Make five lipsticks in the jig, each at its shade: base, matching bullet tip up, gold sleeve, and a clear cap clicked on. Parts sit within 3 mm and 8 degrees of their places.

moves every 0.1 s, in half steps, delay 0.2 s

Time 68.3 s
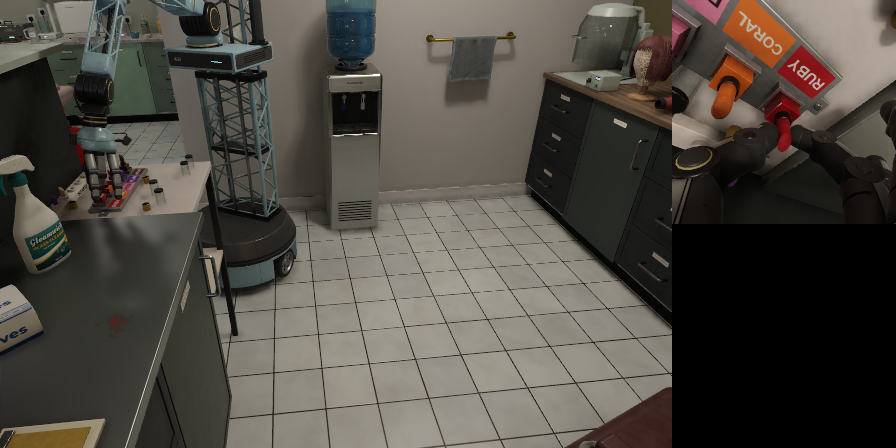C530 R320640554485596474570492429005t500485674i530596676m500513677r470595676e336499659

R500528502
R500528502
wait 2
R500520502t500513495m500477490
R500512502t500499500m500499500
R500506500m500499500
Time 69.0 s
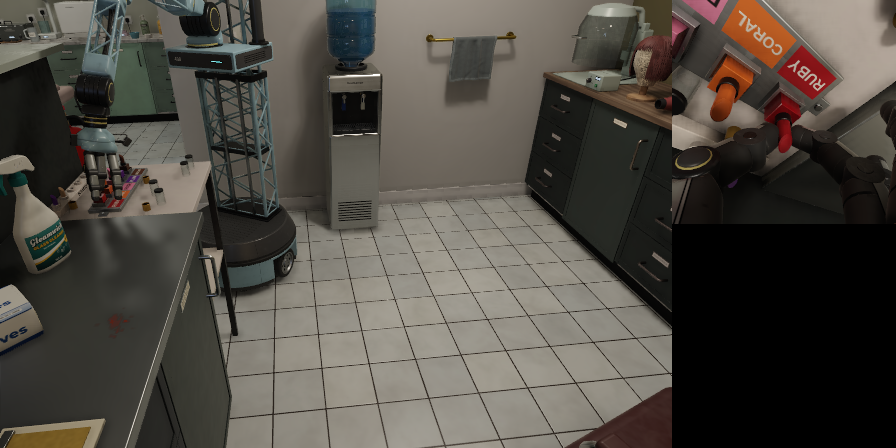C530 R320641554485595474570491429004t500485674i530596676m500513677r470595676e336499659

R500502500m500500499
R500500500t500499500m500500499
R500496502
R500494502t500495500i500502499m500504500r500502499
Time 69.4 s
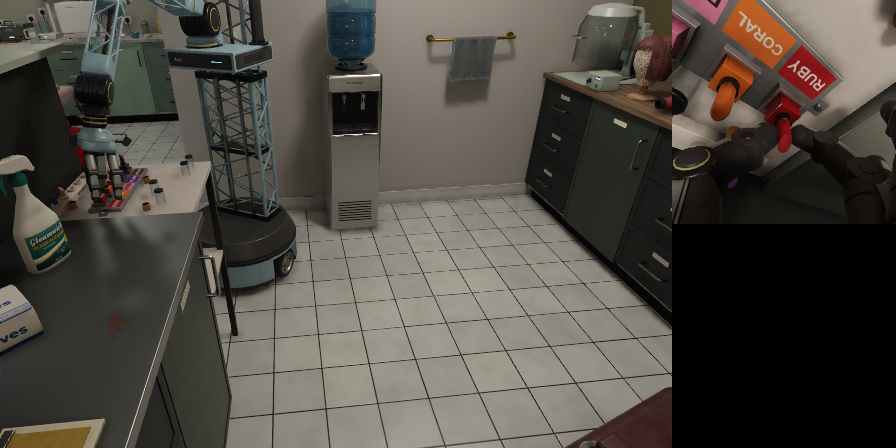C530 R320641553485596474570492429008t500483674i530596676m500515677r470595676e336499659

R500492500t500490501i500515492m500509501r500515492
R500480500t500489501i500519489m500510501r500522487
R498468500t500493501i500518489m500506500r500522486
R492460499t500498501i500515489m500502500r500514490
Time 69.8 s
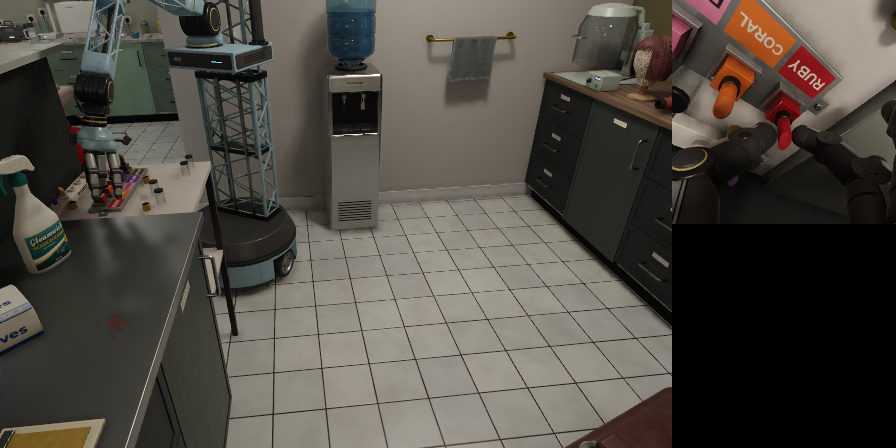C530 R320640554485596475570492429016t500479674i530599675m500519677r470598675e336498660

R482464496502500500500i500513490m500498500r500511491
R455478490504502500500t500504501m500496501
R426492484504504502500t500504500m500496500
R408506480504506502500t500501500m500499500
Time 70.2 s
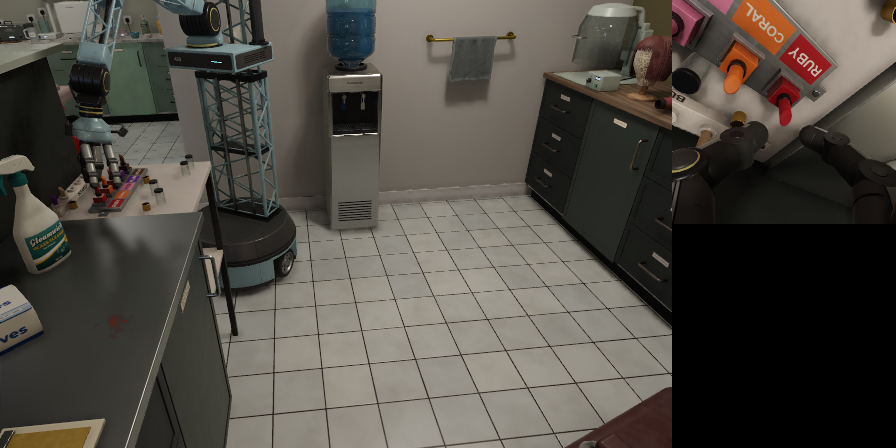C530 R319632553485596475570492429028t500473676i530620661m500524678r470620661e335494662

R406514480506506501500t500507498i500498501m500489497r500499501
R418520483t500501500i500500499m500499500r500500499
R436522486502504502500t500504499i500499500m500494498r500499500
R461520491t500500501i500502498m500504501r500501499
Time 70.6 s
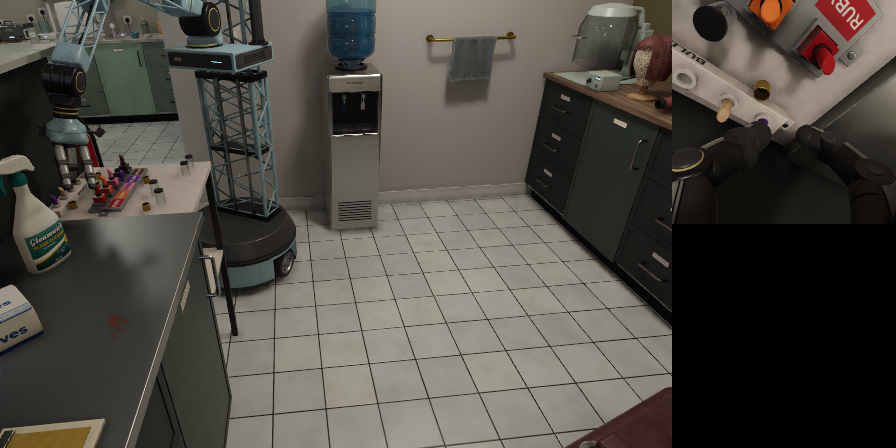C530 R301633550484596479567496426021t500476676i530624657m500520678r470625657e326502660

R479516494i500501499m500503501r500505496
R492508497500500500500i500501500r500505496
Ri500501500
hold
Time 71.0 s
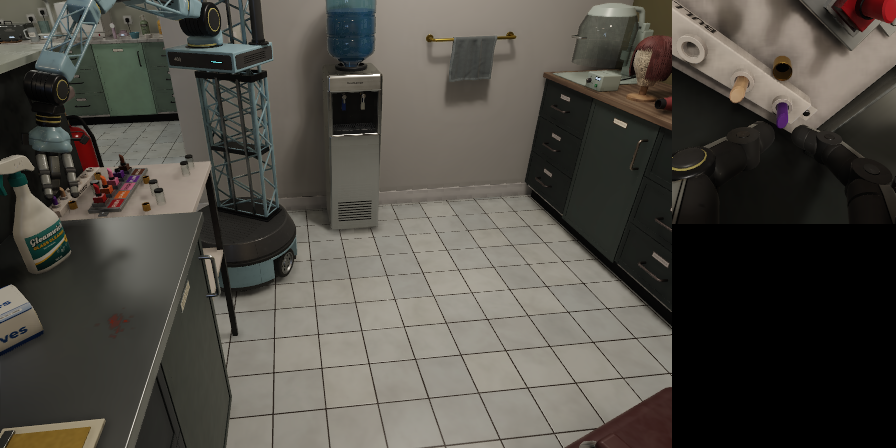C530 R291637547483597481566497425017t500478676i530624657m500519678r470624658e321511658

hold
R498512500
R498526498
R500536498
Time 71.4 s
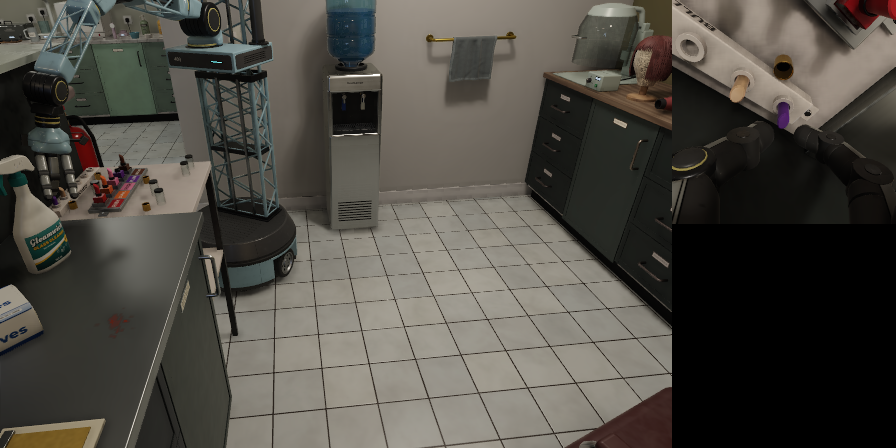C530 R291637547483597481566497425018t500478676i530625657m500520678r470624658e321511658

R500532498t500502500m500499500
R500524502t500505500m500495500
R500512500t500505500
Rt500505500m500495500
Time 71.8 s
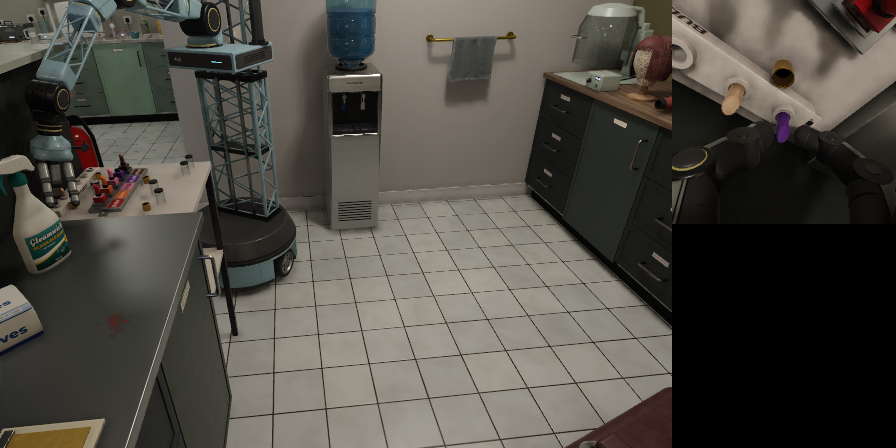C530 R291643547483597481566497425018t500478676i530625657m500520678r470623658e321515657

R500500500t500505500m500495500
Rt500506498i500499501m500491497r500500499
Rt500516492i500496503m500475487r500497502
R500498500t500526486i500492506m500461476r500494505
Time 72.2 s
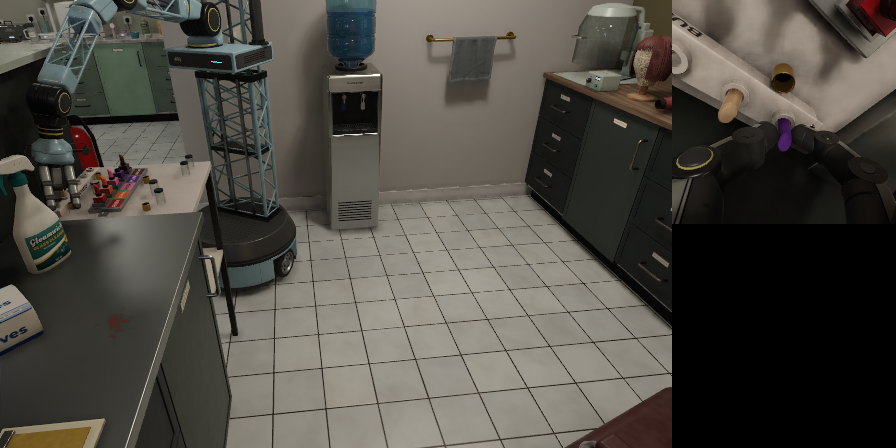C530 R291645547483597481566497425009t500483676i530625657m500516679r470623658e321516657

R500484502t500528484i500492507m500458473r500493505
R503466508i500492506m500458474r500494504
R515448529i500492506r500496503
R525440554t500527486i500491506r500499501
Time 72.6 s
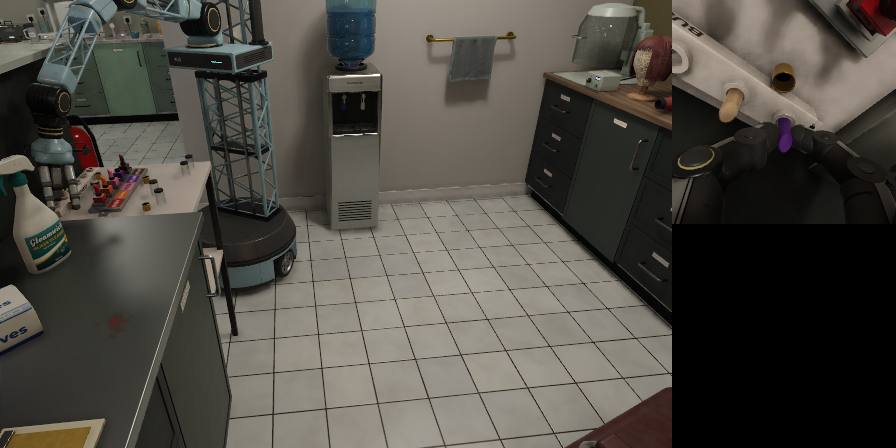C530 R291644547483597481566497425005t500485675i530618662m500514677r470614666e321515657

R535440575i500497502r500501499
R540450589500500498500
R545462594
R545468598500500498500t500526486i500504498r500497502
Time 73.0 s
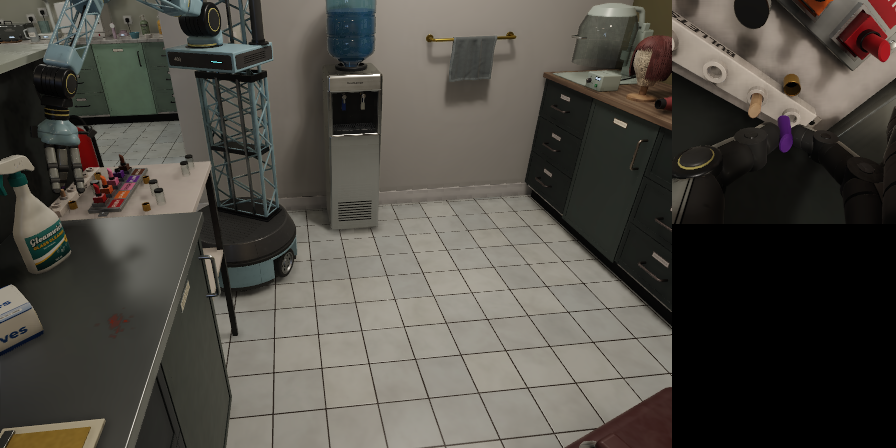C530 R297631559483596480566496425005t500486675i530604673m500514677r470608670e325491666

R547476600r500495503
R547486600
R547502598500502498500
R545518594i500498501r500498501
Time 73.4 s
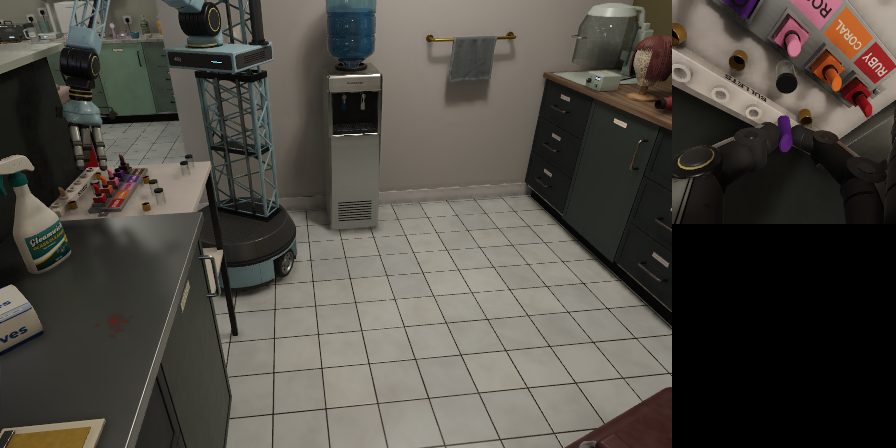C530 R305625577484596479566495425005t500486675i530606671m500514677r470606671e330477673

R535536573
R522548548
R510544523i500497502r500498501
R503530510
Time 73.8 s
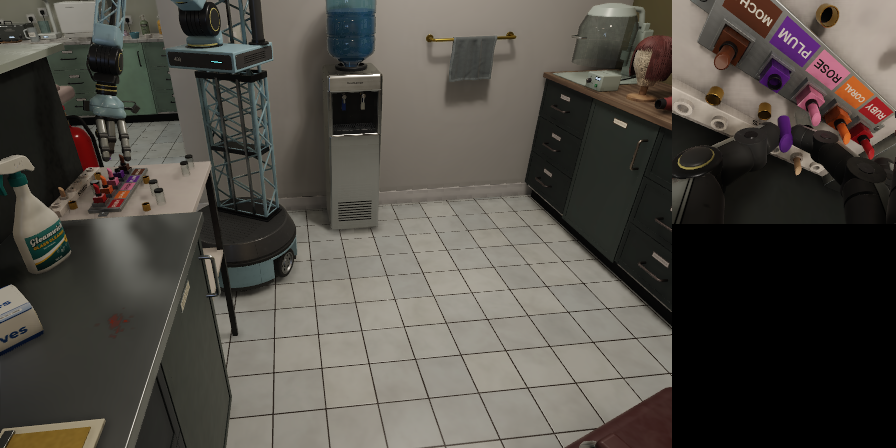C530 R315630597484596478566494425005t500486675i530605672m500514677r470602673e339469677

R502514502
R500504500
Ri500501499r500498501
hold
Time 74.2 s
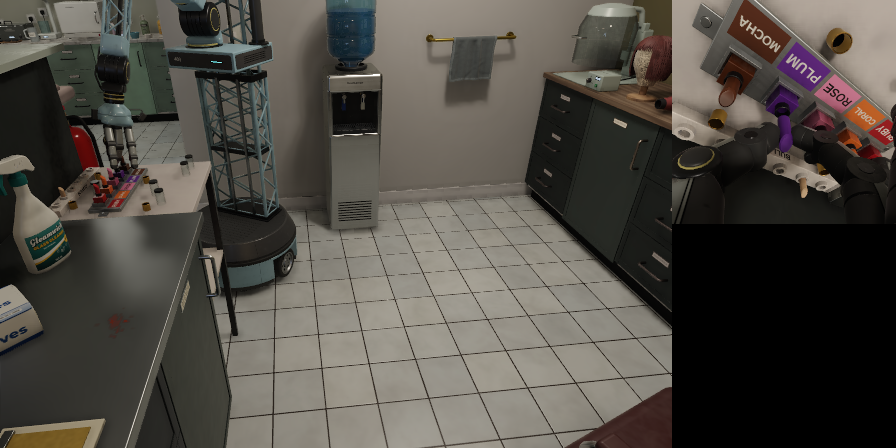C530 R316635599484596479566494425005t500486675i530603673m500514677r470601674e340471675

hold
R498504500498498496500i500498501
R496506502497500494500
R494508503
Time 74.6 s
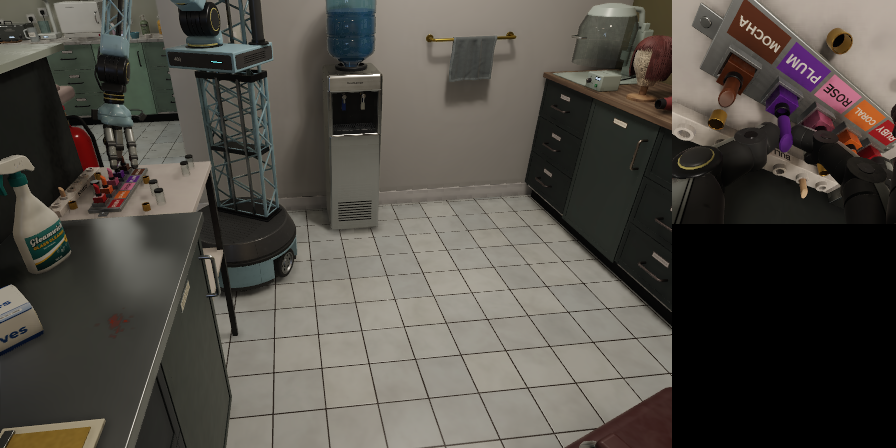C530 R316635599484596479566494425005t500486675i530604672m500514677r470599675e340471675

R498508500500500498500i500497501r500499500
R502510500
R500508500
R500506500i500496502m500457473r500497501
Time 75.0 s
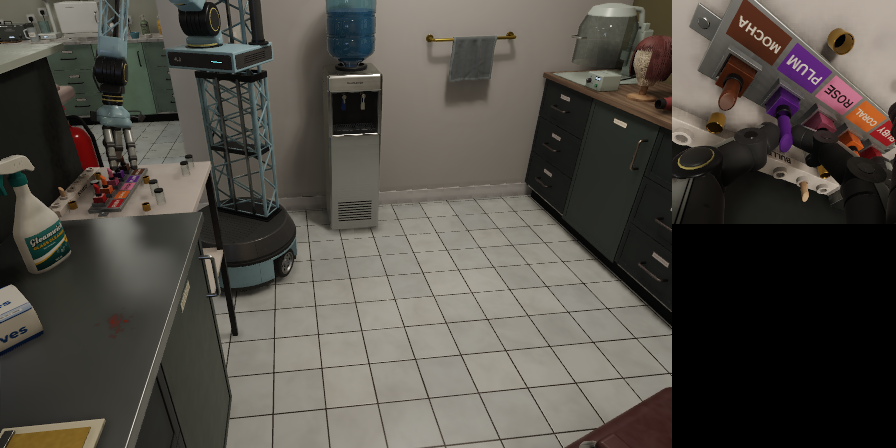C530 R316637599487597478566492425005t500486675i530601674m500514677r470599675e336472675

R500506500
R500510500
R500514500
R500520500
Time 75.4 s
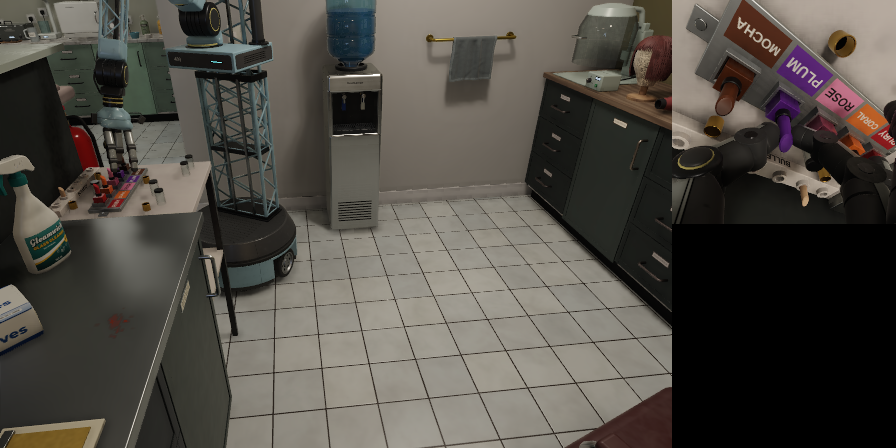C530 R316638599487597478566491425005t500486675i530597675m500514677r470596676e336473675

R500522500
R498522500
R498528502500500500500
Rt500526486i500499500m500458475r500499500
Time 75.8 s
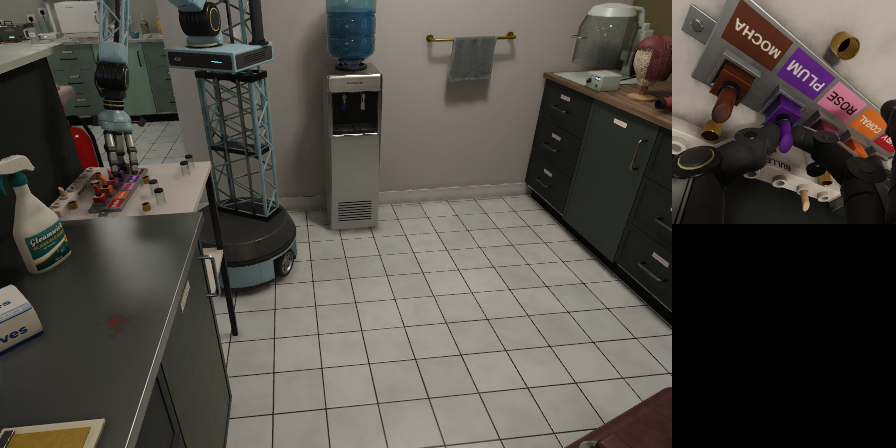C530 R316640599487597477566491425005t500486674i530596676m500514677r470596676e336474673

hold
R500526500
hold
Rt500520491m500467483
R500518500t500507498m500488496
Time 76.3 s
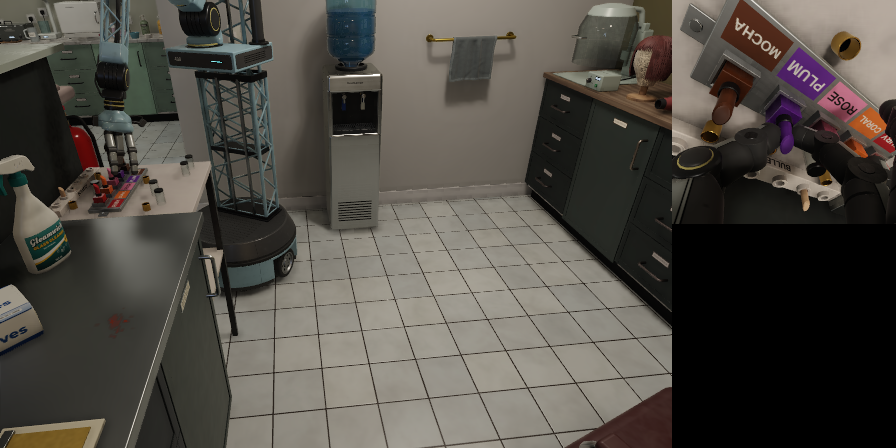C530 R315641599487596476566491425005t500486674i530595676m500515677r470594676e336474673

R500510500t500499500m500500501
R500506500
R500502500t500499500m500499500
R498496500m500499499
R498494502t500498500m500502499
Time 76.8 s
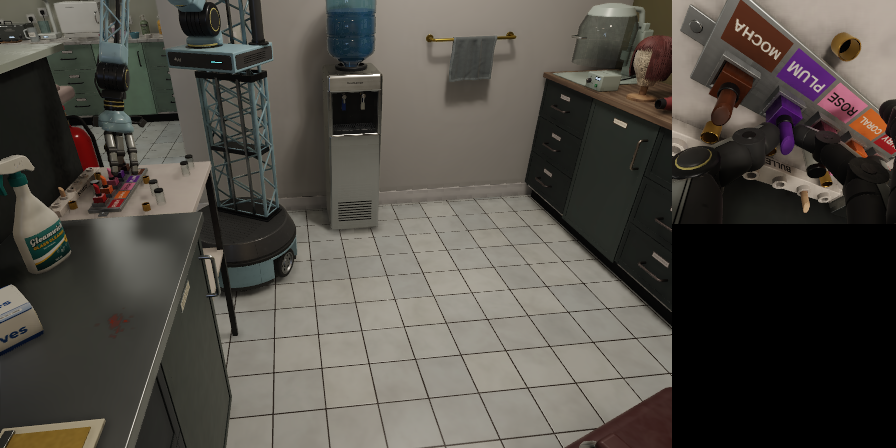C530 R316641599487596477566491425009t500484674i530595676m500517678r470594676e336474673

R498494500t500492500i500510495m500506499r500510495
R500492500t500489501i500517491m500508500r500520489
R500480500i500517490r500518490
R500468500t500495501i500516489m500503500r500516490
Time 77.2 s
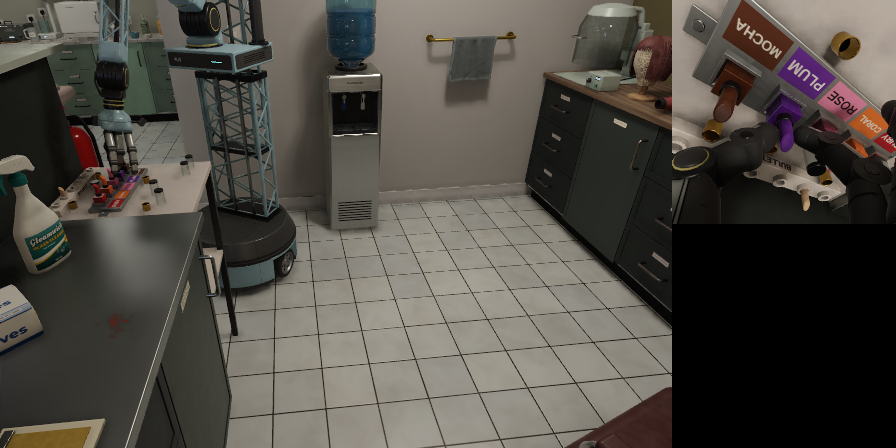C530 R315640599487597477566491425016t500481674i530599674m500520677r470599674e336474674

R504458496500498500500t500498501i500514489m500501500r500512491
R513458487500494500500t500498501i500511491m500501501r500510492
R529464465502484500500i500508494r500507494
R543476446502474500500m500501500
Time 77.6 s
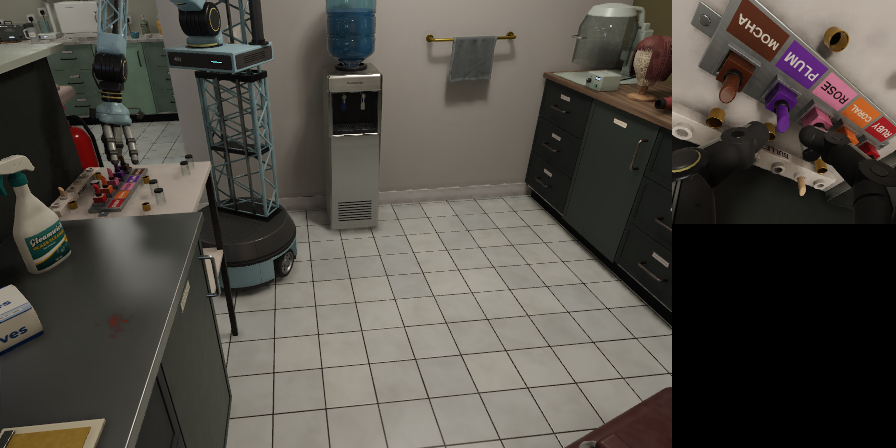C530 R316633599487596477566491426028t500474675i530619661m500525678r470619662e336470677

R552490433502468500500
R558500429502466500500r500501499
R558506427502466500500
R558510427502466500500
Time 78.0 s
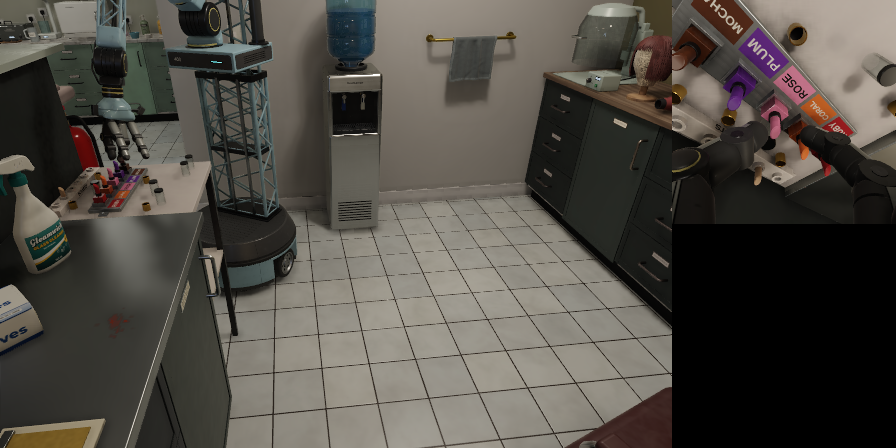C530 R325629587492597476580492440029t500473676i530625657m500526678r470624657e333470677

R558514427502466500500
R560518428502464500500
R560524428502464500500
R558528429500466500500
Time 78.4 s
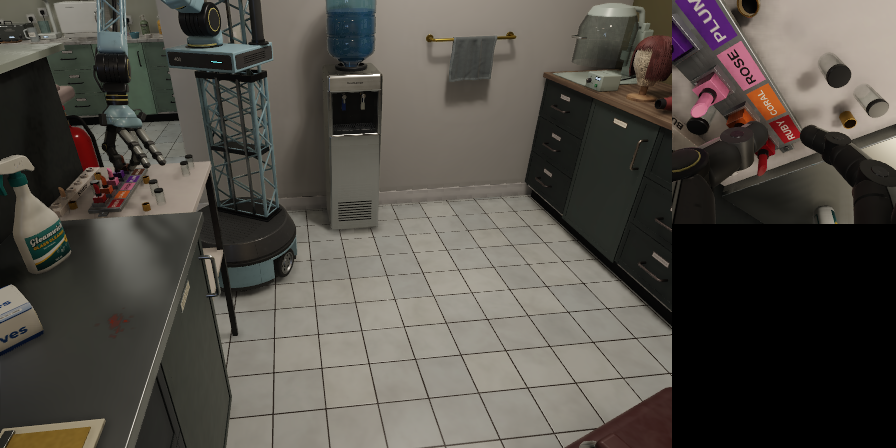C530 R338631571497597477592494462030t500473676i530625657m500526678r470624657e330481670

R558534429500468500500
R554540433500470500500
R544546448500476500500
R529544463498482500500
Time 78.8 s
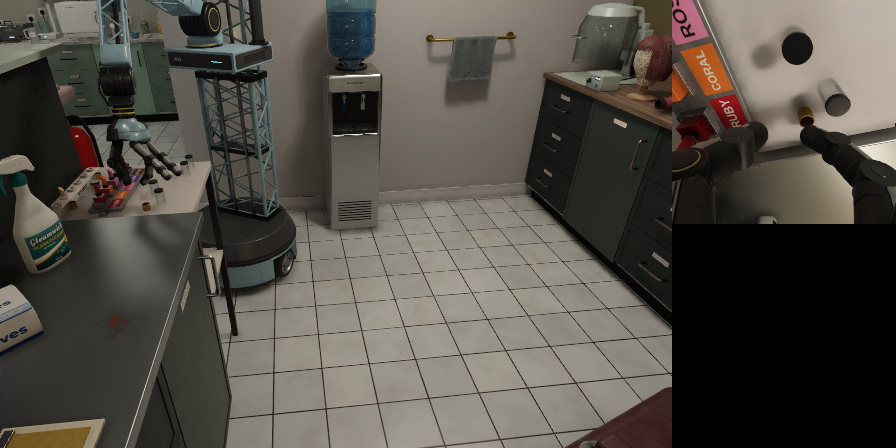C530 R350637556502598479599494485030t500473676i530625657m500526678r470624657e329496662

R516534480498490500500
R505522491498496500500
R502512498
hold
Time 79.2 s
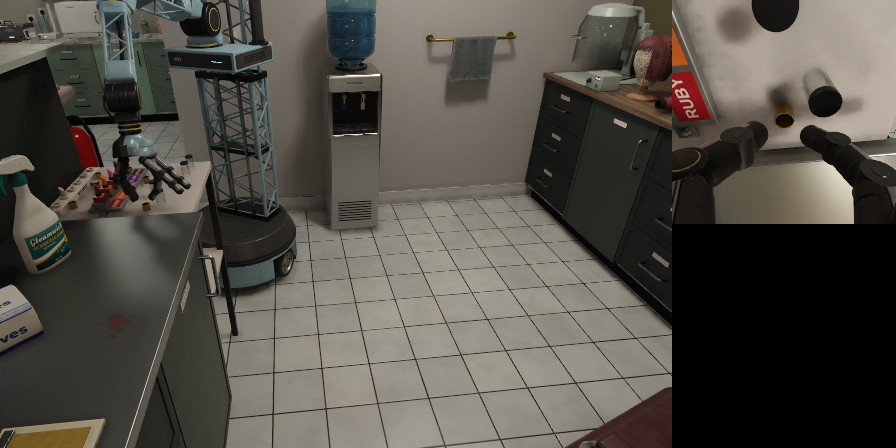C530 R356646549504598480600495497030t500473676i530625657m500526678r470624657e331510656

hold
hold
R500510502
R500518502
R500524502
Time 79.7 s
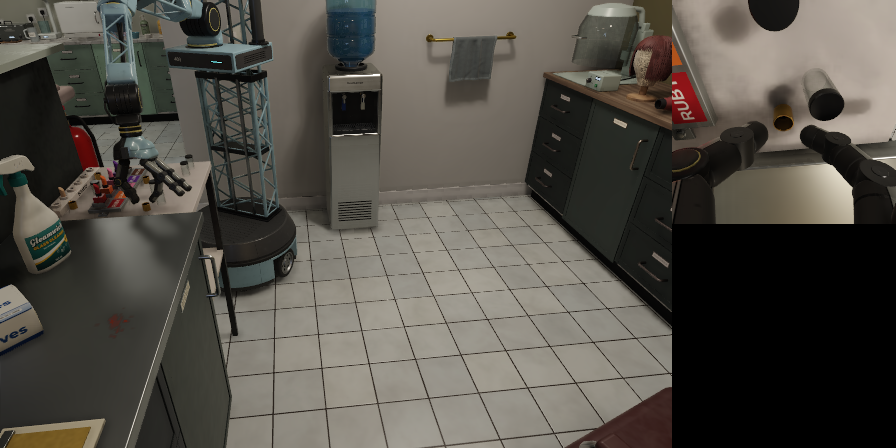C530 R356647549505598479600495497030t500473676i530625657m500526678r470624657e331512655

R500524500t500502500m500499500
R500518502t500505500m500496500
R500508500m500492500
Rt500505500m500496500
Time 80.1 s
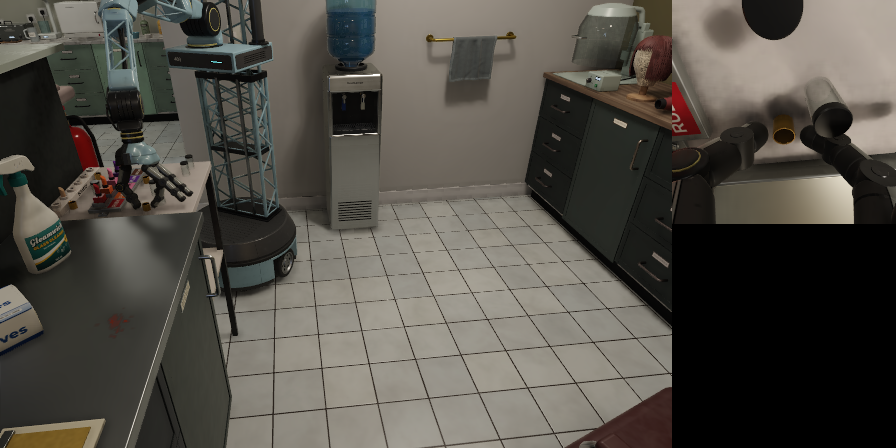C530 R356652549505598479600495497029t500473676i530625657m500525678r470624657e332514655

Rt500505500m500496500
Rt500505500m500496500
Rt500505498m500492497r500499501
Rt500515493i500496503m500476489r500495504
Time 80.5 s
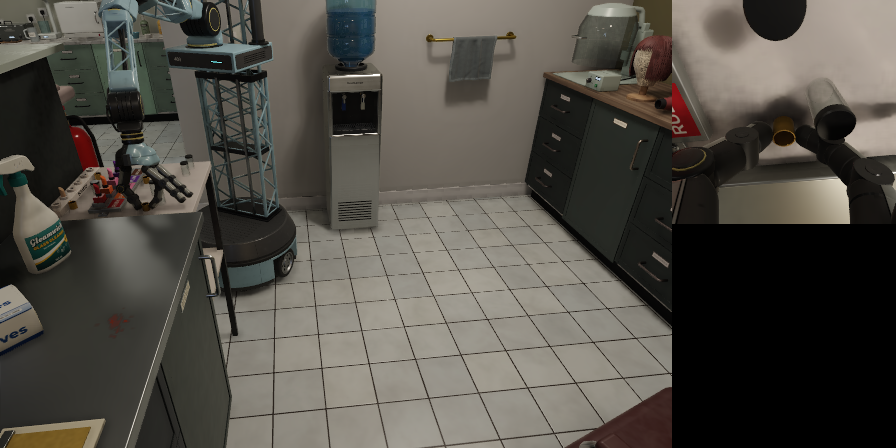C530 R356652549504598479600495497019t500478676i530625657m500520678r470624657e332515654

R498492500t500525488i500493506m500462479r500493506
R492476497500504498500t500527487i500492507m500461478r500492506
R471456491500512498500t500521491i500492506m500467484r500492506
R452446484500520500500t500516494i500492506m500475490r500492506
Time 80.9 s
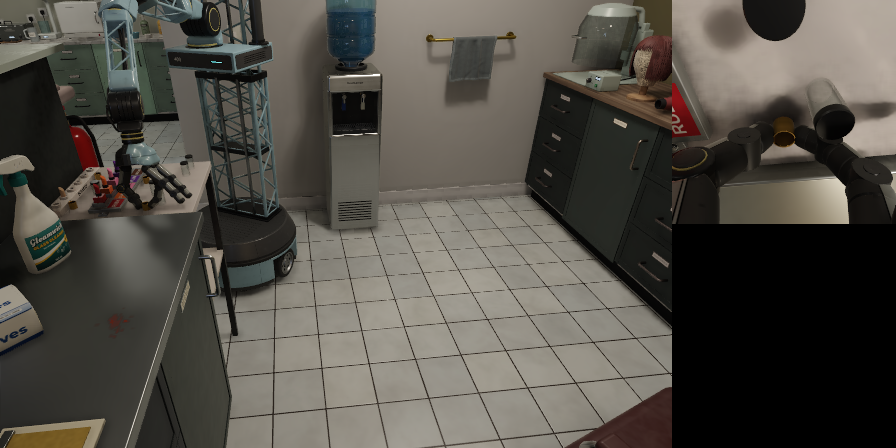C530 R356651549504598479600495497014t500480675i530620661m500518677r470620661e332515654

R434444486500526500500t500511496i500492506m500481493r500492505
R427444490500530500500t500513495i500492505m500479491r500492505
R422448501500532500500i500492505r500492505
R422452509500532500500t500516493i500496503m500474488r500492505
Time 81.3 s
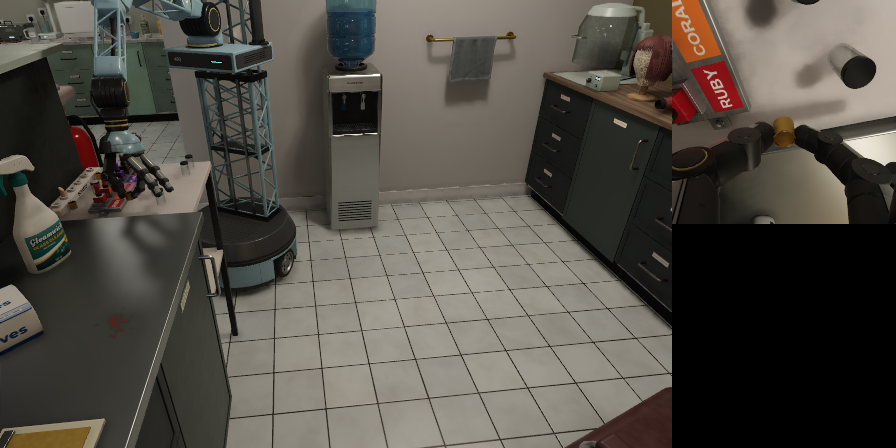C530 R343639546501598478597494478015t500480675i530610669m500518677r470609668e328507658

R427458519500530500500t500519492i500495503m500470486r500492504
R432466526500530502500t500522490i500496502m500466482r500492504
R442480529500526502500t500525489i500499500m500463480r500493504
R458492528500520500500t500527487i500499500m500459477r500495503
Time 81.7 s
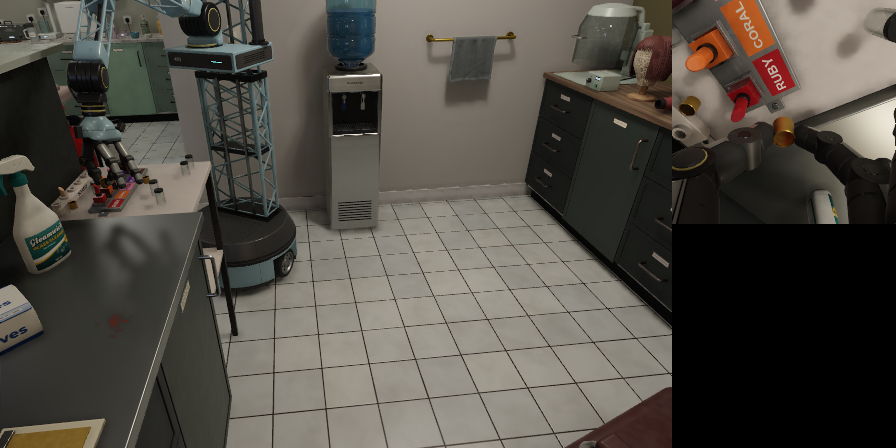C530 R329630549497598479591494459015t500480675i530604673m500518677r470601673e326501661

R474504518500512500500i500497501
R487510509t500522490i500495503m500466482r500497501
R496510504502502502500t500517493i500492504m500473488r500494502
Rt500511496i500493503m500481493
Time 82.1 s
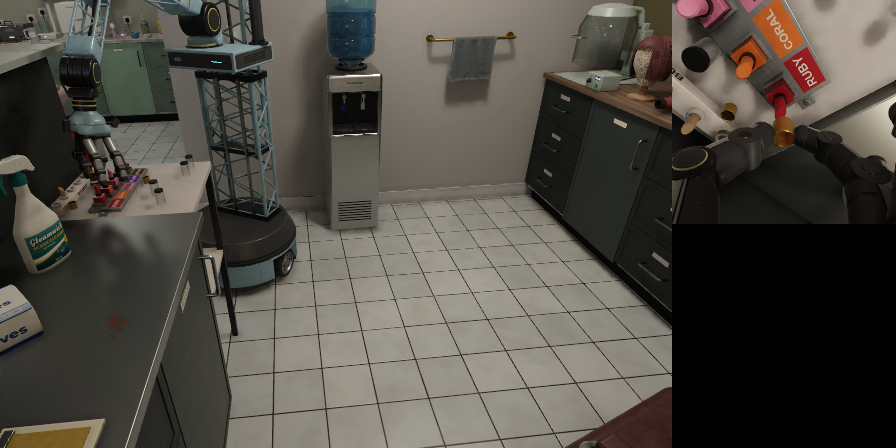C530 R321629554494597479585494448014t500480675i530601674m500517677r470595676e324495664

R500500500500500500500i500497501m500482493r500498501
Ri500499500r500502500
hold
Rt500511496i500499500r500503499
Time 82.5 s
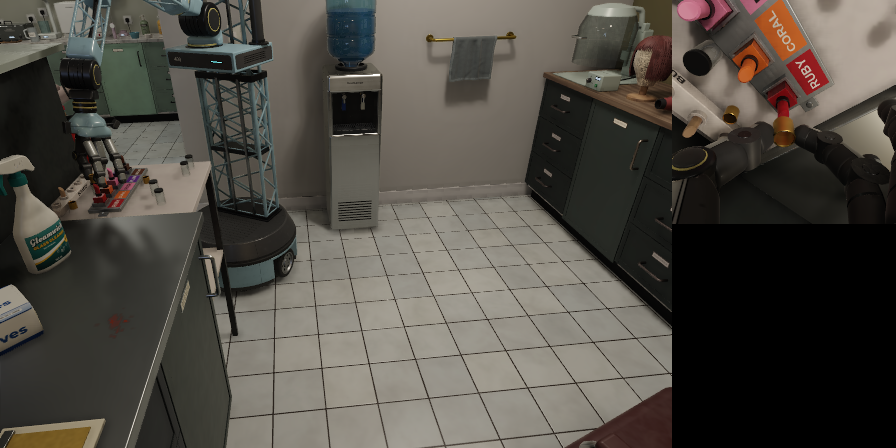C530 R321630554493598479585495448015t500480675i530594677m500518678r470591678e324496663

R500504500500500498500
R498508500498500496500
R498518500
R500524502
R500528500
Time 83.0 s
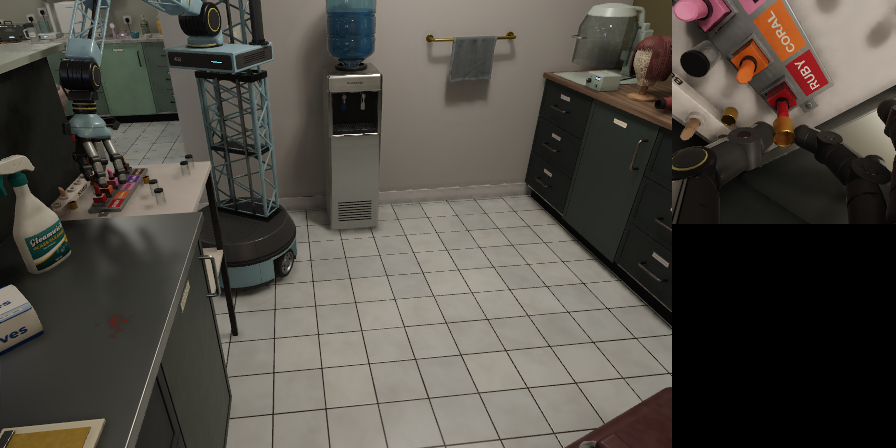C530 R321631554495598479585493448015t500479675i530593677m500518678r470594677e323497663

R500528500
R500522500t500510496i500501500m500483493
R500514500
R500508500
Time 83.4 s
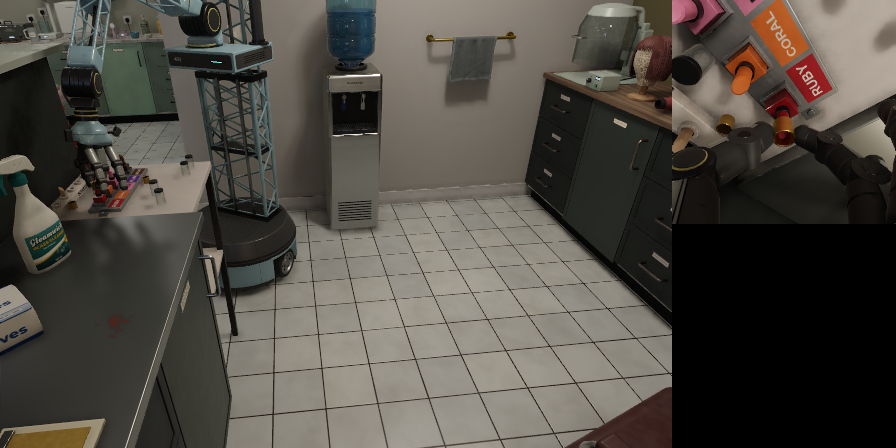C530 R321638554495598479585493448015t500479675i530593677m500518678r470594677e323501662

R498506502
R500506500
R500506500t500511496
R500510500
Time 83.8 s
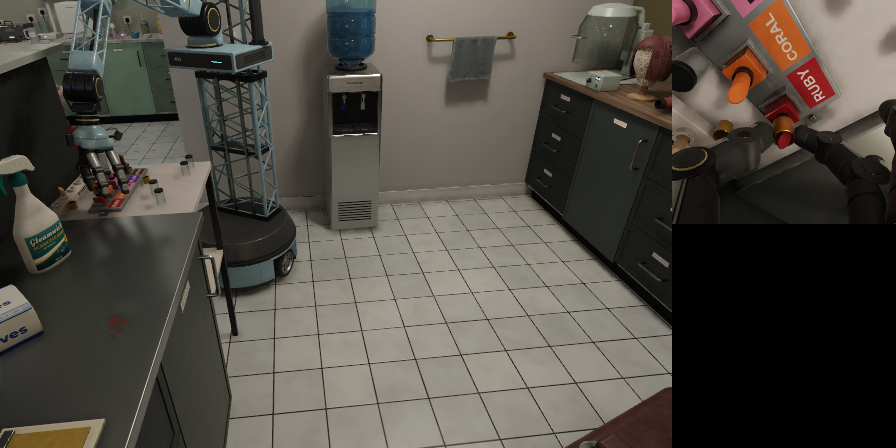C530 R321639554495598478585493448015t500479675i530594677m500518678r470594677e323501661

R500516500
R500520500
R500520500t500512495m500480491
R500522502t500515494m500476489
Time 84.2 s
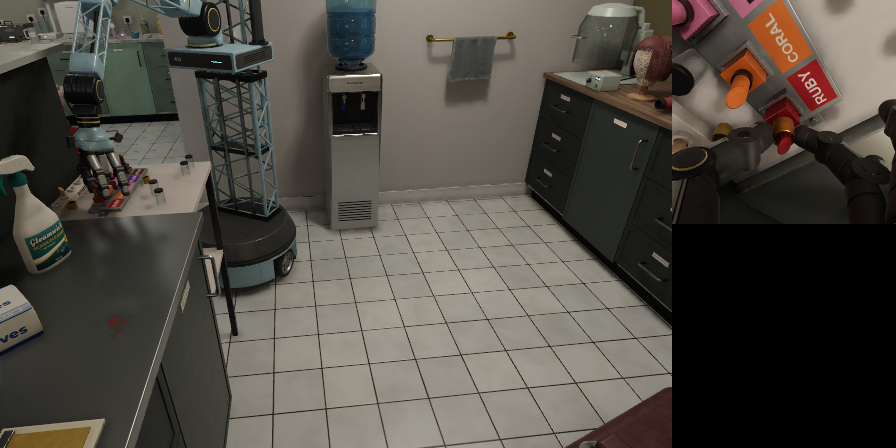C530 R321641554495597478585493448015t500479675i530594677m500518677r470594677e323503661

R500526500t500518492m500471486r500501499
R500524502t500522490m500467483
Rt500525489m500463481
Rt500527487m500460478
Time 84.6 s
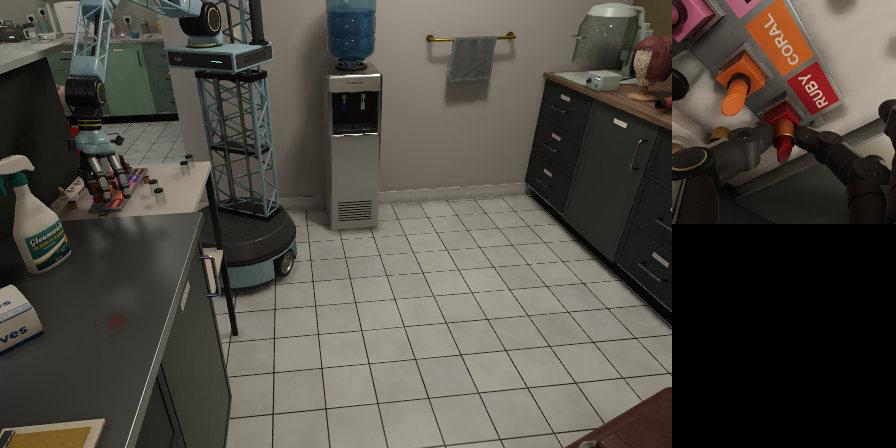C530 R321643554495597478585493448015t500480675i530594677m500518676r470594677e323504660

hold
R498522502t500521491m500468485
R498516502t500507497m500488496
R498510502t500499500m500500501
R500504502
R500500500t500499500m500501500
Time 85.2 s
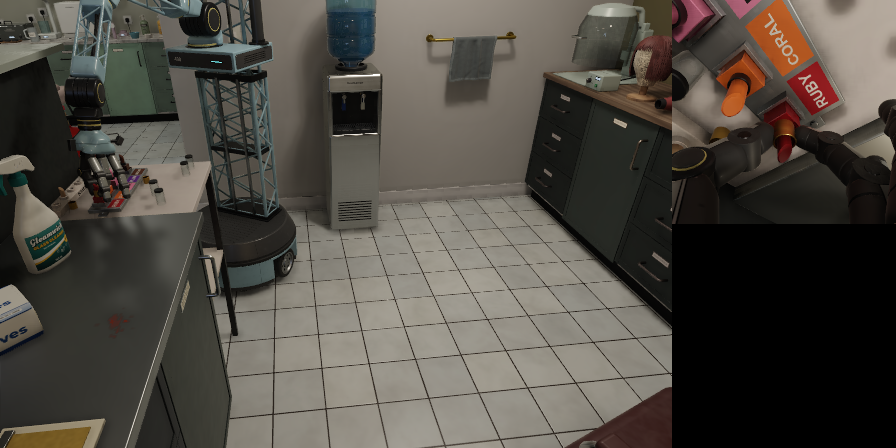C530 R321643554495597478585492448015t500480674i530594677m500518676r470595676e323504660

R500500500t500499500
R500496500t500497500m500502499
R500494500t500492501i500510495m500507500r500510495
R500490500t500490501i500517491m500509501r500519489
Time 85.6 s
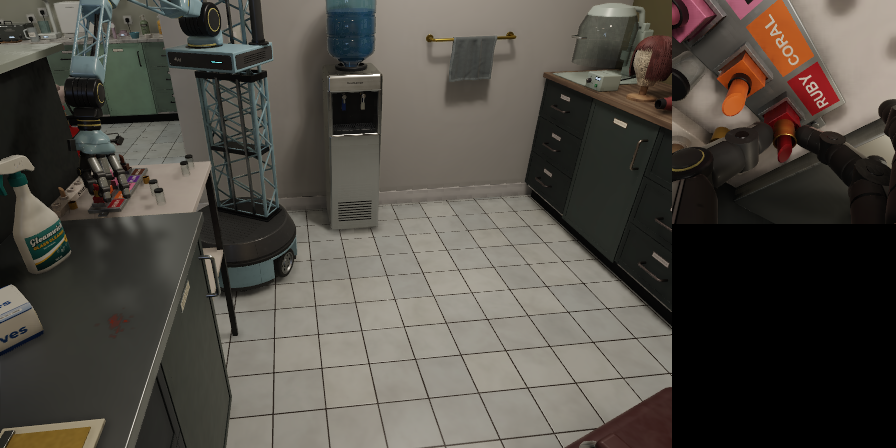C530 R321643554495598478585493448019t500478674i530594677m500520677r470595676e323504660

R498478500t500493501i500523486m500507501r500520488
R498464500i500519487m500503501r500519487
R496450500502504500500i500513490r500513491
R492448501502510498500t500501501i500509492r500510493
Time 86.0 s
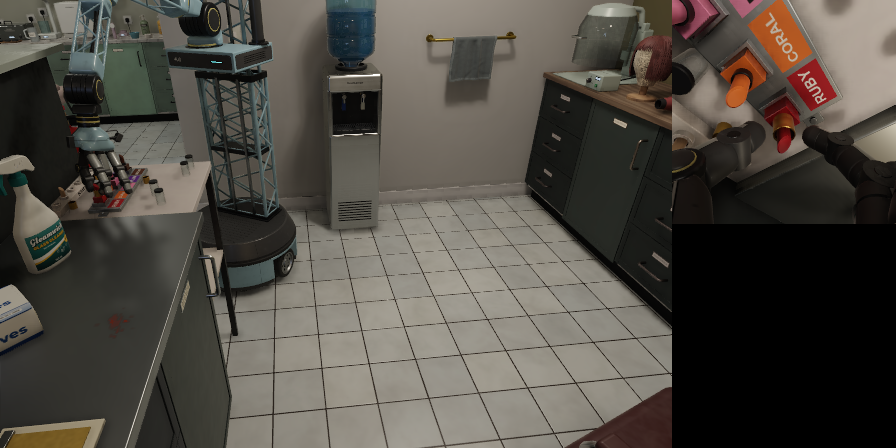C530 R320639554495597478585493448035t500470675i530613667m500528677r470613666e323502661

R484464499502520498500t500504500m500496500
R474488500504530496500t500501500m500499500
R472504498503534494500t500507498i500499501m500489497r500499501
R472512500503536494500t500501500i500501500m500500501r500501499
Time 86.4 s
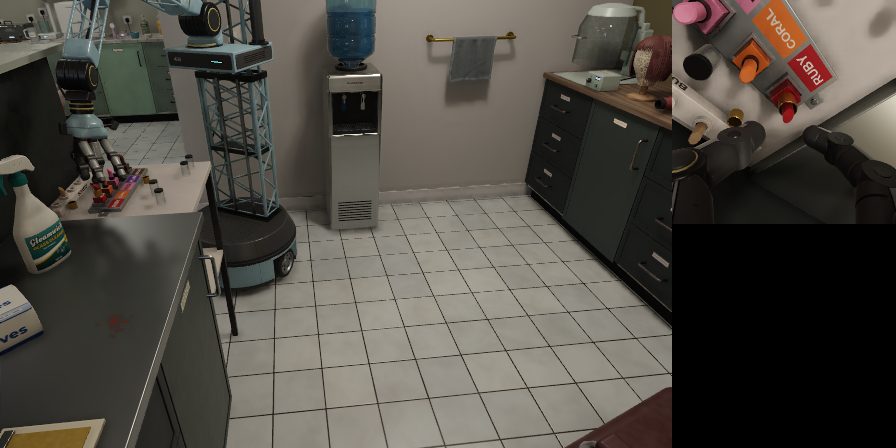C530 R318631554494598480579492439033t500471676i530624658m500527678r470624658e323497663

R470516501503536494500t500502500m500497500r500501499
R470518501501536494500t500511497i500496504m500486496r500498502
R470522501501536494500t500500501i500500499m500500501r500501499
R470522501501536494500t500499501i500500499m500503501r500502498
